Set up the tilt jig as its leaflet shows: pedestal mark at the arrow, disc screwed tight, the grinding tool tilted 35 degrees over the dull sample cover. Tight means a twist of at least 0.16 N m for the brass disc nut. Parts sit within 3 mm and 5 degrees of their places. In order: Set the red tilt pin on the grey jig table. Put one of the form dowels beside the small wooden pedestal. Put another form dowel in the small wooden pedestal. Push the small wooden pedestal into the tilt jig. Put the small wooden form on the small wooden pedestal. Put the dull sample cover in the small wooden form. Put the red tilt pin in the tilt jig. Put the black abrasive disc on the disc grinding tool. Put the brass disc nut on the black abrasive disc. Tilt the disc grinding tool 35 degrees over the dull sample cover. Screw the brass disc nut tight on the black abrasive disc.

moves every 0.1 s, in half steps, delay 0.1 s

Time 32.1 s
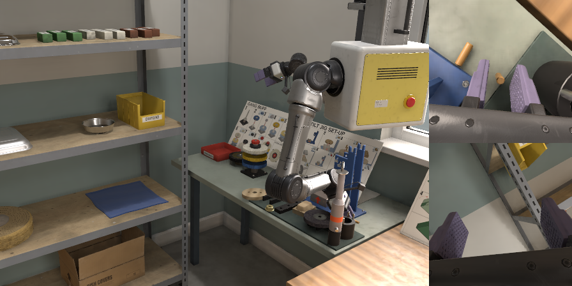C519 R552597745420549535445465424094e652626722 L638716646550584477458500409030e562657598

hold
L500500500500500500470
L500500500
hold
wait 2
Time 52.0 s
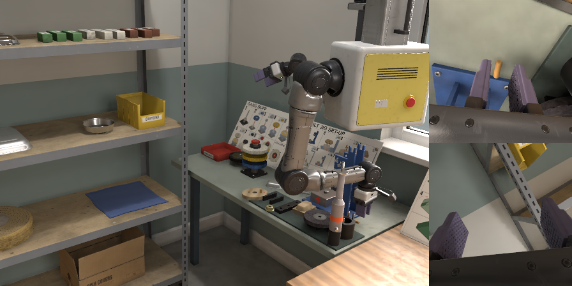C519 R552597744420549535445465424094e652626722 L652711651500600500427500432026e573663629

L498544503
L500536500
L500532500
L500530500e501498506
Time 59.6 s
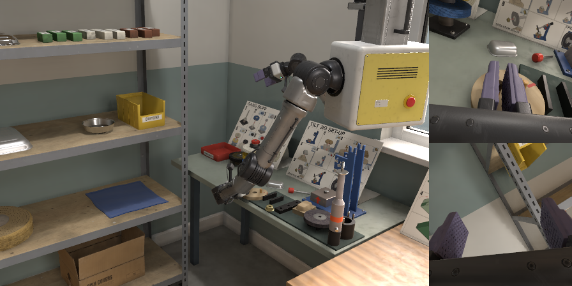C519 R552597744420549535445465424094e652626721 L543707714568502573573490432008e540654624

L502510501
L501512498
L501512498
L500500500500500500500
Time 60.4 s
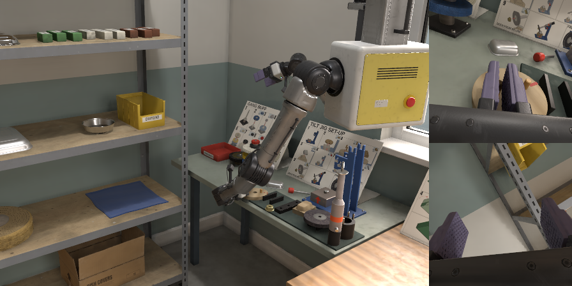C519 R552597744420549535445465424094e652626721 L543708714568502574573489433008e541654625

hold
R498500499
hold
L500498500499502502500
L501500498
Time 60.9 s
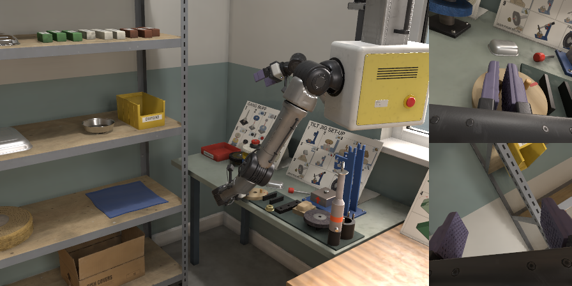C519 R552597744420549535445465424094e652626721 L543708714568502574573489433008e541654625

L500506497
L501512498
L502514497
L501512498
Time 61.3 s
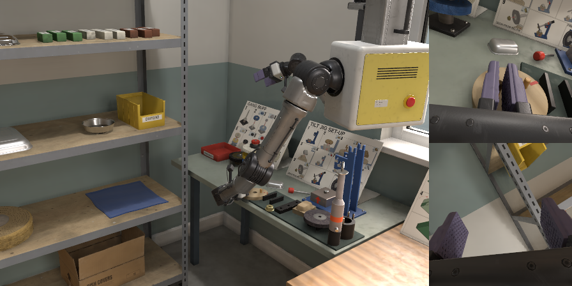C519 R552597744420549535445465424094e652626721 L543709714568502573573490432008e541654626

L500512500
L500512500
L501508498
L501504498
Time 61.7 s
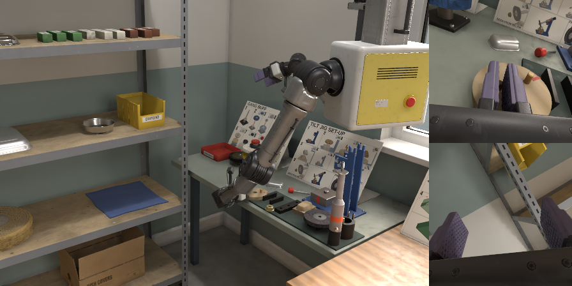C519 R552597744420549535445465424094e652626721 L543712714568503573573490432008e542654629

hold
hold
L500500500500500500518
hold
hold
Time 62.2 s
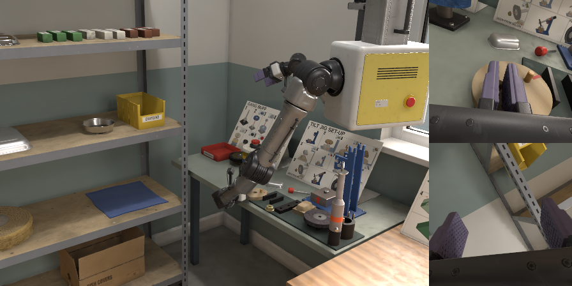C519 R552597744420549535445465424094e652626721 L543712713568503573573490432008e542654629

hold
hold
hold
hold
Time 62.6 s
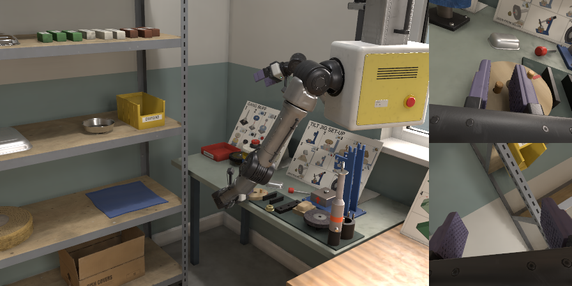C519 R552597744420549535445465424094e652626721 L543712713568503573573490432026e542654629

hold
L486482489
L474464478502500501540
L473462467504506511540
L483474467505514519540
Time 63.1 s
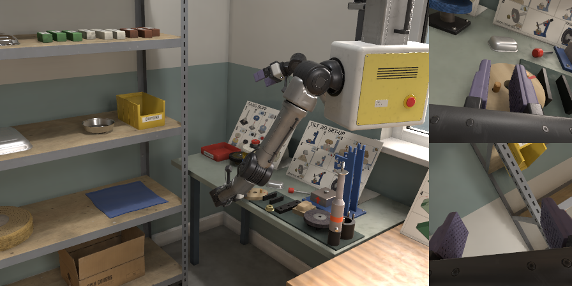C519 R552597744420549535446465424094e652626721 L539706709569504572572493431026e538653621

L495486474508520526540
L501494478511522529540
L506498479511522528540
L510500480511522528540
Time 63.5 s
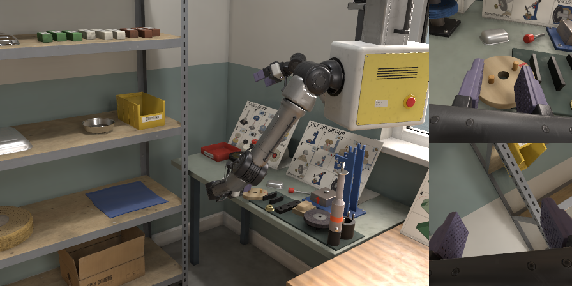C519 R552597744420549535445465424094e652626721 L539705704577514562561511421050e533649617

L512500484513522530534
L510500487513522530500
L510500487513524530500
L510500487513524530500
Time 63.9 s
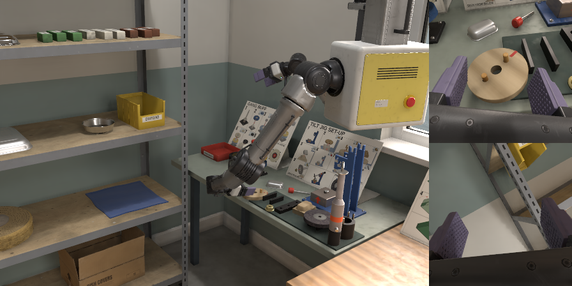C519 R552597744420549535445465424094e652626721 L541705701582527550543529415085e530647615

L511500488513522530500
L513500490514522528500
L512500491512524527500
L510498493512524527500e478482499
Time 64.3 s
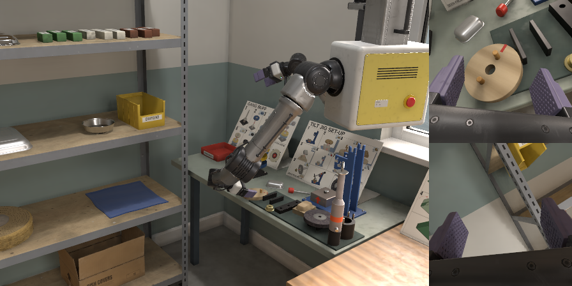C519 R552597744420549535445465424094e652626721 L544705699583540540521544413084e527644614

L509498492514524528500
L509500492515524527500
L509500494515524527500
L508498496515524527500
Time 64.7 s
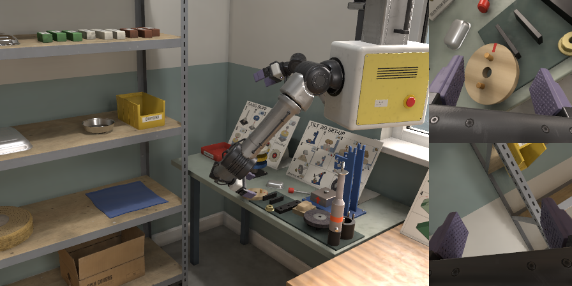C519 R552597744420549535445465424094e652626721 L546705697579553530496555416084e523641613

L505498496515524527500
L504498498513524525500
L504498501513526525500
L503498502515526527500
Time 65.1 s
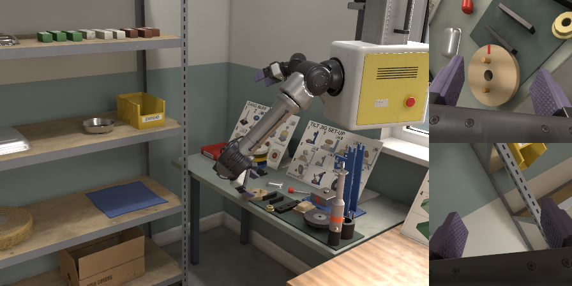C519 R552597744420549535445465424094e652626721 L547704697573565523470560426084e520638613

L503498502516526525500
L503498502515524524500
L502498504515524524500
L501496506516526525500
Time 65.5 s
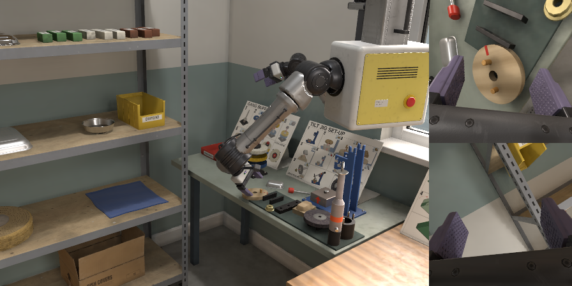C519 R552597744420549535445465424094e652626721 L548704698564575518447559440084e518637615

L500496507516526525500
L501496508513526525500
L500498510513526525500
L499498512515526524500
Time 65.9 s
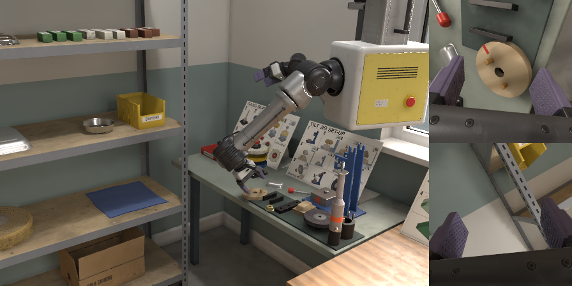C519 R552597744420549535445465424094e652626721 L548703699552584515426553458084e516635617

L499498512515526524500
L499496512515526524500
L500498513515526524500
L499498514515526524500
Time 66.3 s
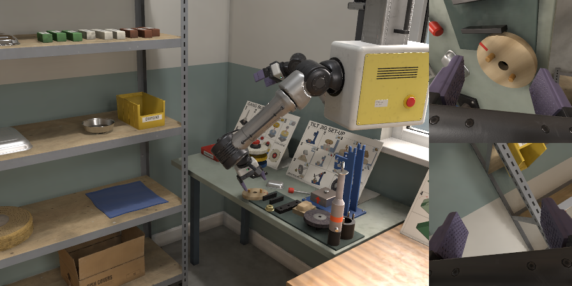C519 R552597744420549535445465424094e652626721 L547703702539591516412542479084e515634619

L501500516516528525500
L499502517515526524500
L501504518515526524500
L501504518515526524500
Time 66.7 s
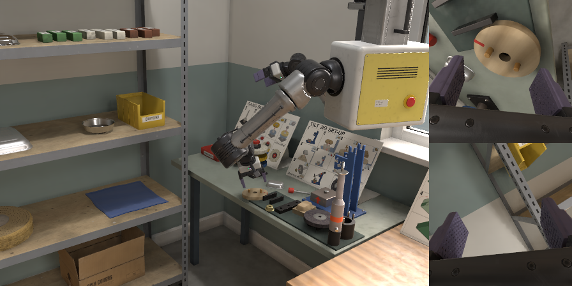C519 R552597744420549535445465424094e652626721 L547703706526595519404527501084e515634622

L499508517513524523500
L499508517511522521500
L502508514509518517500
L503504510506512512500
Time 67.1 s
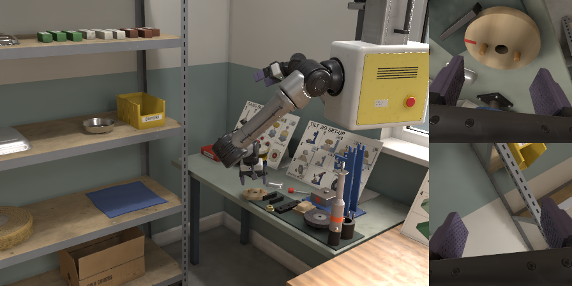C519 R552597744420549535445465424094e652626721 L547704709515596524402511519084e516636624

L500502503504506505500
L499500502
hold
hold
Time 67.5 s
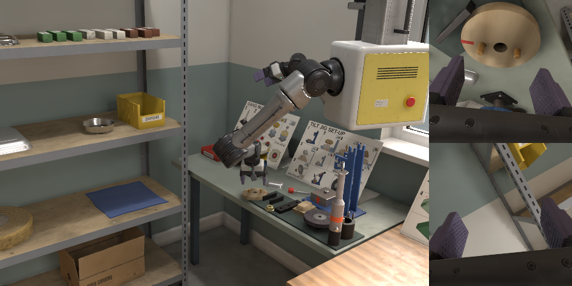C519 R552597744420549535445465424094e652626721 L547705710514596525403508521084e516636624

hold
hold
L504516505
L507532510
L509538512
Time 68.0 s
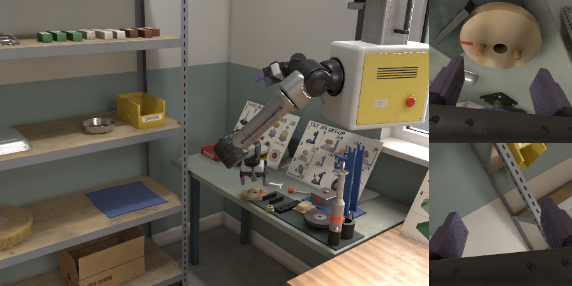C519 R552597744420549535445465424094e652626721 L548708711514596525403508521084e518637626

L508534509499500502500
L504530505
L505526506
L502516504
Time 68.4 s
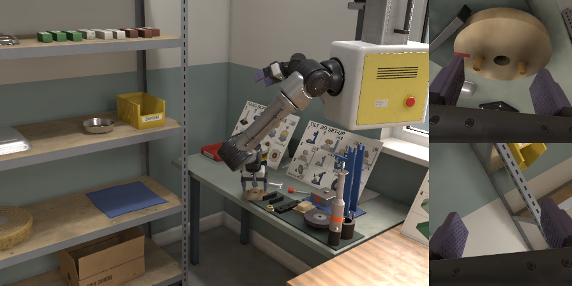C519 R552597744420549535445465424094e652626721 L549715712513596524403508521084e521641628

hold
hold
L500500500500500500472
L500500500
hold
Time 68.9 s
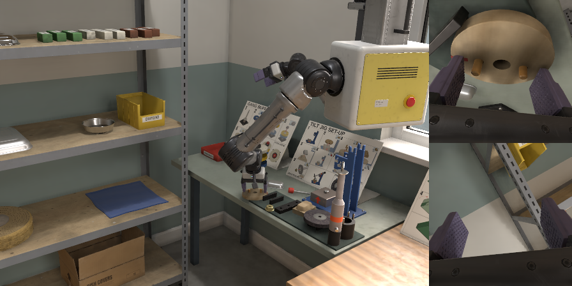C519 R552597744420549535445465424094e652626721 L549715713513596524403508521084e522641628

hold
hold
hold
hold
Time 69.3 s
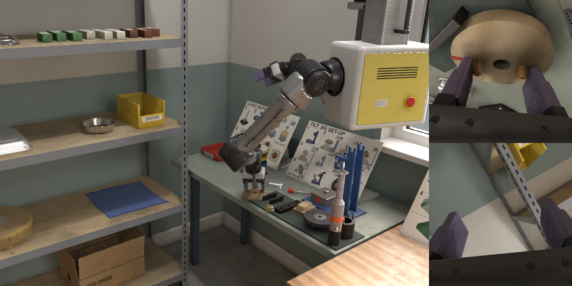C519 R552597744420549535445465424094e652626721 L549715713513596525403508521060e521641628

hold
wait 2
L500476500500500500507
L503450500500502500500
L508438499499510502500
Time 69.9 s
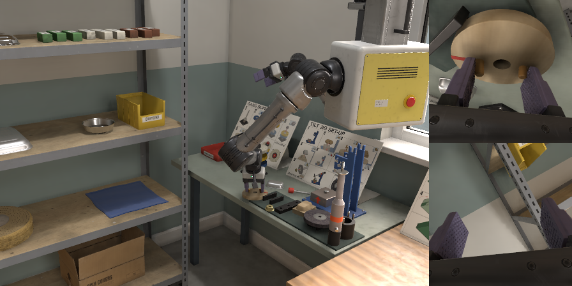C519 R552597744420549535445465424094e652626721 L550712712513596525403508521060e520639628

L518444493498520503500
L530452490498528503500
L533458490498534506500
L536462490498536506500
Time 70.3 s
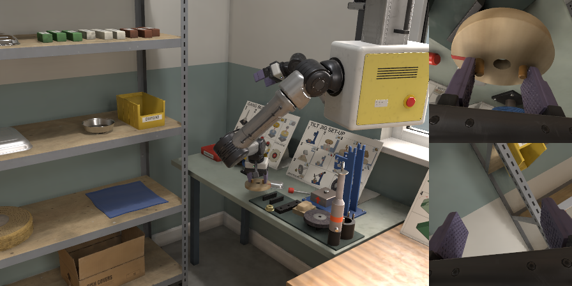C519 R552597744420549535445465424094e652626721 L554701711514597521407506536060e516636629

L537466491496536505500
L540472490496538505500
L540476490496538505500
L542478492498538503500
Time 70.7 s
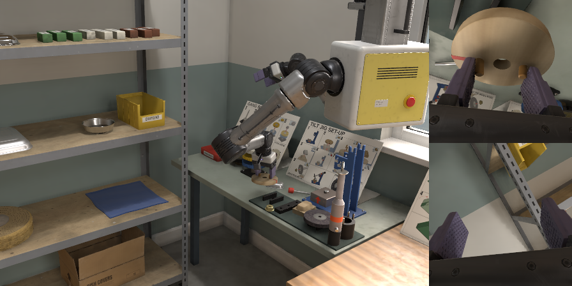C519 R552597744420549535445465424094e652626721 L562694709515598515420503560060e515634633

L542480492498536503500
L543482493498536503500
L544484491496538502500
L544484491497538500500
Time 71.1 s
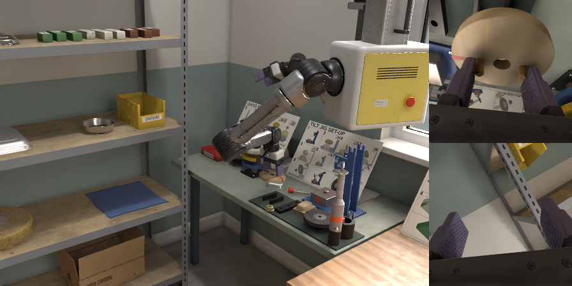C519 R552597744420549535445465424094e652626721 L571690707516598509439503579060e516635638

L546486492497536500500
L549488492497536500500
L549490492497538500500
L549492492498538499500
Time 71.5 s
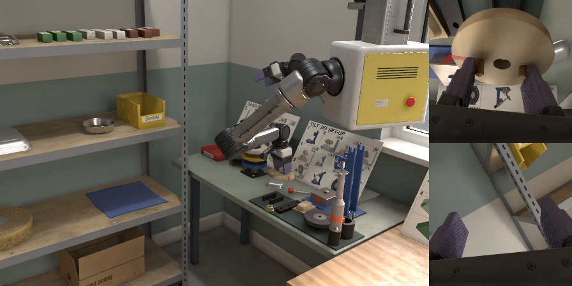C519 R552597744420549535445465424094e652626721 L581688706517598502463504593060e519636644

L547494491498536499500
L549496492498536499500
L549498492498536499500
L549500492498538496500
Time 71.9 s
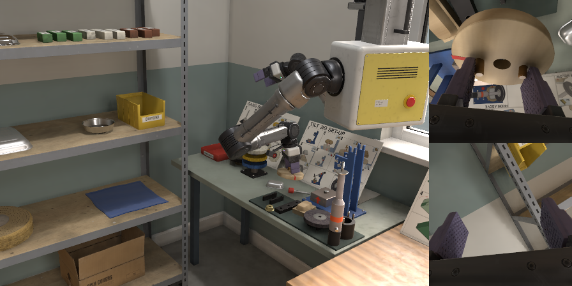C519 R552597744420549535445465424094e652626721 L591687704518598497489505599060e523638651

L549500492498538496500
L547502491498536496500
L547504491498536496500
L547508491499536494500
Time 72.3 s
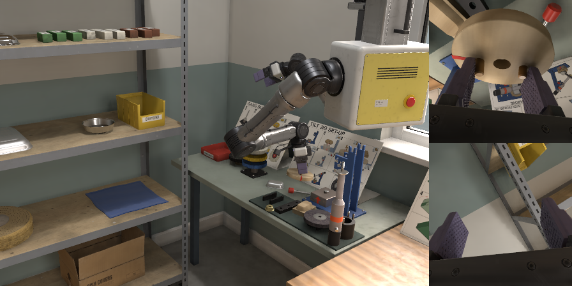C519 R552597744420549535445465424094e652626721 L601687702519598490516507598060e529639657

L546508492498536493500
L543510493498536493500
L543512493499538494500
L542516492500536493500
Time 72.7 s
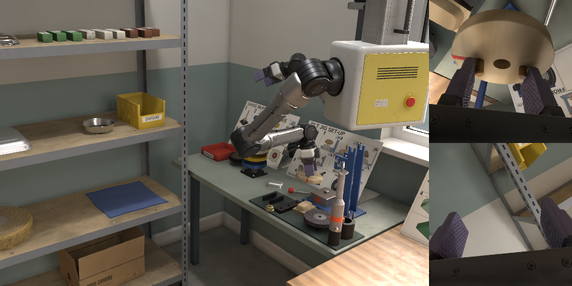C519 R552597744420549535445465424094e652626721 L611689700519597484542507590060e535641663

L543518490499536492500
L541522489499536492500
L540526490499536492500
L537528491499532492500
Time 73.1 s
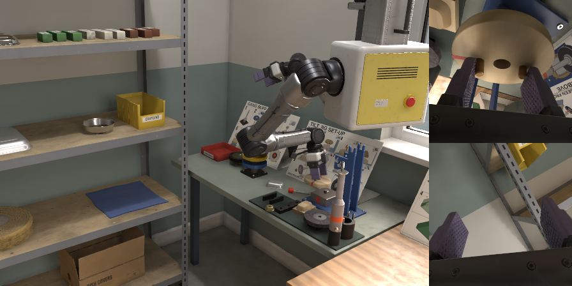C519 R552597744420549535445465424094e652626721 L620694698520596478565504576060e541642668

L533528493499530492500
L525522494499524494500
L518514496499516494500
L510506497
